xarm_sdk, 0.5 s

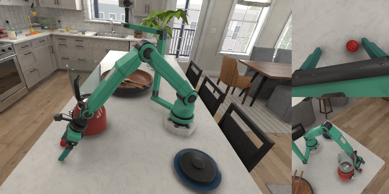R 554 -263 18, 51 -24 -83, -43 -90 0, 110. Camera 664 297 585, -65 -57 -50, -69 72 9
arm.set_servo_cartesian([554.1, -263.4, 17.9, -180.0, -34.4, -25.5])
arm.set_gripper_position(848)

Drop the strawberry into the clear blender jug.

arm.set_servo_cartesian([554.2, -263.4, 18.0, -179.8, -34.4, -25.5])
arm.set_gripper_position(209)
